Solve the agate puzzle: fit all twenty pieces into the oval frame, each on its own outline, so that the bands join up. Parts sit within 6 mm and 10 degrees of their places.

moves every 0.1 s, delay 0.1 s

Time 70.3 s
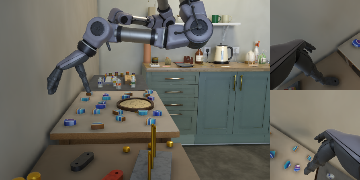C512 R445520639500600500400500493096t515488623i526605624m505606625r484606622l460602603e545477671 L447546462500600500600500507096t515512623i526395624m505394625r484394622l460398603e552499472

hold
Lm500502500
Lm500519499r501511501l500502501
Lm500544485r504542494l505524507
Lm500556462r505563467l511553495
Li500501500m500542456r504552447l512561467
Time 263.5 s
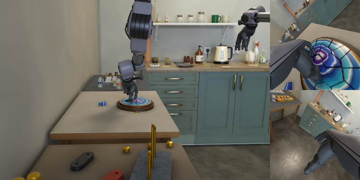C512 R656520644500600500494500600096t515488623i526605624m505606625r484606622l460602603e687477543 L495589601500600500483500401026t515482608i523425609m505457572r489459563l473462557e505492514

L492491500500513500500t501499500i500501500m500500502
L486492499500521500500
L482494499500529500500t500499500
L479496500500533500500
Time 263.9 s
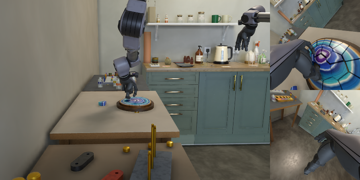C512 R656520644500600500494500600096t515488623i526605624m505606625r484606622l460602603e687477543 L491586601500600500465500406026t516482608i523426609m505457574r489460566l473463560e495490514

L477498500500535500500
L478499500499536499500
L478499500499536499500
L477499501500536499500
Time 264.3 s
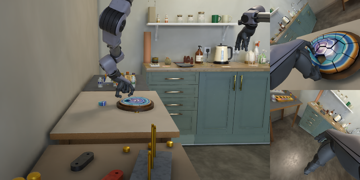C512 R656520644500600500494500600096t515488623i526605624m505606625r484606622l460602603e687477543 L482585600499600500423500436025t515482608i523426609m505457575r489460566l473463560e475487524

L477500500500536499500
L477500500499536500500
L478500500499535500500
L479501499499535500500
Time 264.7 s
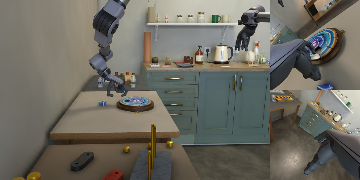C512 R656520644500600500494500600096t515488623i526605624m505606625r484606622l460602603e687477543 L472585600500600501401500485025t515482608i523426609m505457575r489460566l473463560e468489538

L478501499499536501500t500501500i500498500
L478501500499536501500
L477501500499536501500
L479502500499533501500
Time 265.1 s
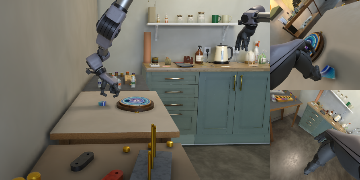C512 R656520644500600500494500600096t515488623i526605624m505606625r484606622l460602603e687477543 L463585599500600501407500537026t515482608i524425609m505457575r489460566l473463560e470493551

L482503499499530501500t500499500i500502500
L487504500499522501500t501497500m500500499
L492505500499515501500t501494499i500504499m500500497r500500498l500500498
L496504500499507501500t500499500i500501500m500499500r500501500l500499500
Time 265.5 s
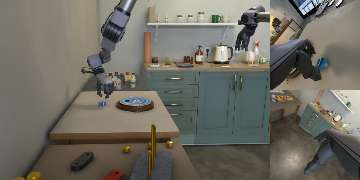C512 R656520644500600500494500600096t515488623i526605624m505606625r484606622l460602603e687477543 L455586599501600501431500573025t515481608i523425609m505457574r489460566l473463560e475496561

Lt500501500m500500501r500500501l500500501
Li500499501l500500501
L500500500500500500500
hold
L500501500
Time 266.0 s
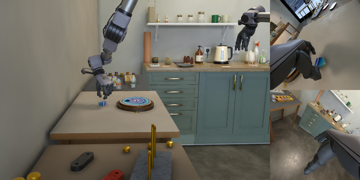C512 R656520644500600500494500600096t515488623i526605624m505606625r484606622l460602603e687477543 L454587599501600500436500577024t516481608i523426610m505457574r489460566l473462560e476497564

L500505499
L500510499
L500513500
L500514501
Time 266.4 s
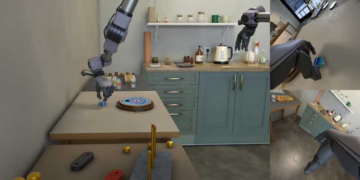C512 R656520644500600500494500600096t515488623i526605624m505606625r484606622l460602603e687477543 L454591599501600500436501577024t516481608i523426610m505457574r489460566l473462560e478497567

L501512500
L501508500t500498500i500502500
L499505500t500494500i500505500
hold
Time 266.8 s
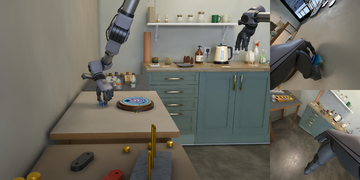C512 R656520644500600500494500600096t515488623i526605624m505606625r484606622l460602603e687477543 L454595599501600500436500577021t516479608i523428610m505457574r489460566l473462560e479498572

L500501500i500505500
Lt500503500i500501499
Lt500500499i500504498m500500499r500500499l500500499
Lt501496498i500506497m500500497r500500497l500500497
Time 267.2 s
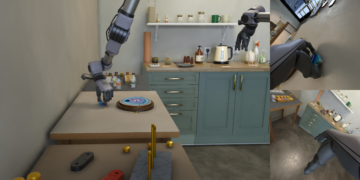C512 R656520644500600500494500600096t515488623i526605624m505606625r484606622l460602603e687477543 L454595599500600500436500577019t515478608i523431610m505457574r489460566l473462560e480498572

Lt501492498i500507497
L500498500i500506498m500500497r500500497
L500492500t501492498i500508498m500500497r500500497l500500498
L502486500m500500497l500500498
L510482500500498500500t501492498m500500497r500500497l500500498
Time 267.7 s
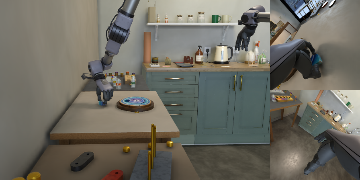C512 R656520644500600500494500600096t515488623i526605624m505606625r484606622l460602603e687477543 L454593599500600500436500577017t515477608i523432609m505456570r489459562l473462556e479498570

L523478499500495500500m500500497r500500497l500500498
L539480498500490500500
L551486499500487500500t501491498m500500497r500499497l500499498
L557493500500486499500
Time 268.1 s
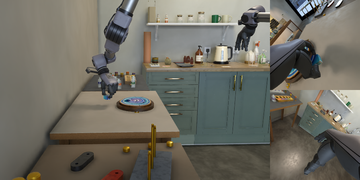C512 R656520644500600500494500600096t515488623i526605624m505606625r484606622l460602603e687477543 L463585599499600500430500572017t515476608i523432610m505456567r489459559l473462554e478498557

L553499499500487499500m500500497r500499498l500499498
L541503499500490499500
L527505500500493499500i499509496m500499498r500499499l500499499
L512508501
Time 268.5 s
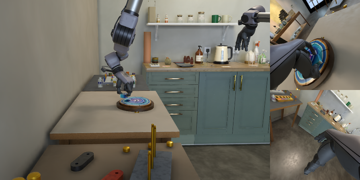C512 R656520644500600500494500600096t515488623i526605624m505606625r484606622l460602603e687477543 L486584599500600500418500558017t515476608i523432610m505456564r488458557l473461552e488501548

L503510500
L500506500
hold
hold
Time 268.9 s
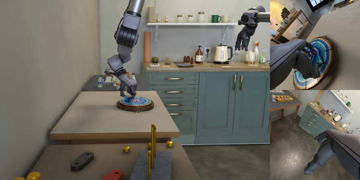C512 R656520644500600500494500600096t515488623i526605624m505606625r484606622l460602603e687477543 L489587599500600500417500555017t515476608i523432610m505455563r488458556l472461551e491502549

hold
L499502499500498500500
L498503499500497500500
L498504499
L500504500
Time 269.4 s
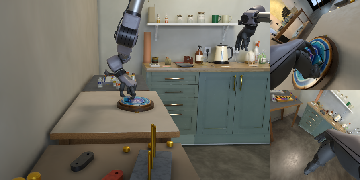C512 R656520644500600500494500600096t515488623i526605624m505606625r484606622l460602603e687477543 L488588599500600500416500553017t515476608i523432610m505455563r488458556l472461551e490502549

L501504501
L500504500
L499503500
hold
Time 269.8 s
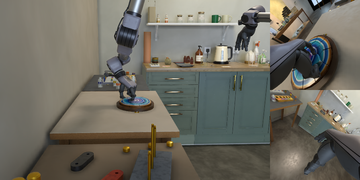C512 R656520644500600500494500600096t515488623i526605624m505606625r484606622l460602603e687477543 L488590599501600500415501553017t515476608i523432610m505455563r488458556l472461551e491502550

hold
hold
L500500500500502500500t502494498i499507498
L500500500500504500500t501498499i500502499
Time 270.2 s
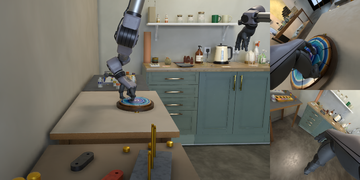C512 R656520644500600500494500600096t515488623i526605624m505606625r484606622l460602603e687477543 L488590599501600500416500554017t515476608i523432610m505455563r488458556l472461551e491502550

Lt500501500i500499500
hold
Lt499501500i500499500
L501499500t500501500i500499500
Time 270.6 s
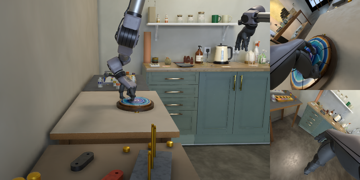C512 R656520644500600500494500600096t515488623i526605624m505606625r484606622l460602603e687477543 L488590599500600500417500556019t515477609i523431610m505455563r488458556l472461551e491502550

Lt500504501i501497500
Lt500504500i500496500m500500502r500501502l500500501
Lt500502500m500501506r500501505l500501504
Lt501500499r500502506l501502505
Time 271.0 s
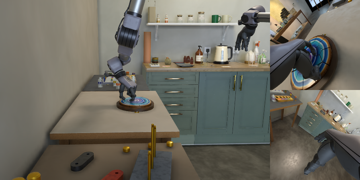C512 R656520644500600500494500600096t515488623i526605624m505606625r484606622l460602603e687477543 L488590599501600500417500556025t514481609i523427610m505456565r488458558l472461553e491502550

L500499500m500500506r500502506l500502505
L500497500m500500506r500501505l500501504
L500494501t500501500i500499500m500500505l500500503
L502487505501496501500t500505501i500496500r500500502
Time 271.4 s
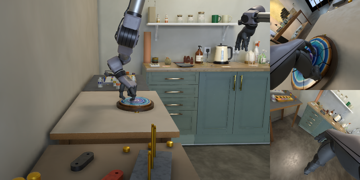C512 R656520644500600500494500600096t515488623i526605624m505606625r484606622l460602603e687477543 L488589599501600500417500556024t515481608i523426610m505456572r489460564l473463558e491502550

L505480511502491503500t500508506i501492505
L509475518502485504500t500510510i501490510m500500501r500500501
L514470525502479505500t500511513i501489513
L516469529502476507500t500510511i500494510
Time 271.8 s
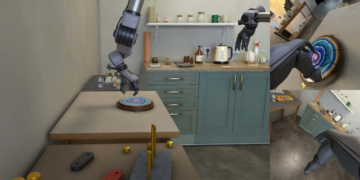C512 R656520644500600500494500600096t515488623i526605624m505606625r484606622l460602603e687477543 L491579605495600502409495541038t515490616i524416618m505456574r489460566l473462559e489501546

L516471530502476507500i500496505
L515473529502477506500t500503502i500498502
L513475527501479506500i500498501
L510482519500485505500
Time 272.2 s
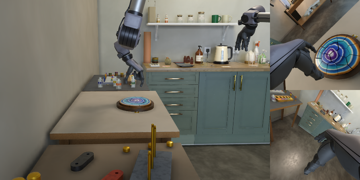C512 R656520644500600500494500600096t515488623i526605624m505606625r484606622l460602603e687477543 L497567618484599501401484507050t515498625i524410625m505456574r489460566l473462559e493502545

L507488513500490503500
L503495506500495501500
hold
L500500500
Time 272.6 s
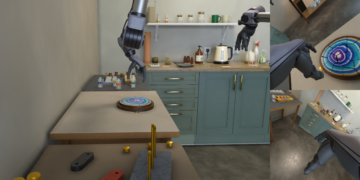C512 R656520644500600500494500600096t515488623i526605624m505606625r484606622l460602603e687477543 L499562623480598498402480494050t515498624i524409626m505456574r489460566l473462559e497503547

L500500500500500500500
hold
hold
hold
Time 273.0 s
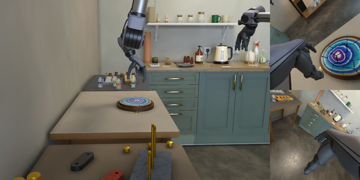C512 R656520644500600500494500600096t515488623i526605624m505606625r484606622l460602603e687477543 L499562623480598498402480494050t515498624i524409626m505456574r489460566l473462559e497503547

hold
hold
hold
hold
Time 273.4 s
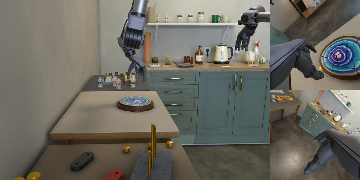C512 R656520644500600500494500600096t515488623i526605624m505606625r484606622l460602603e687477543 L499562623480598498402480494050t515498624i524409626m505456574r489460566l473462559e497503547

done
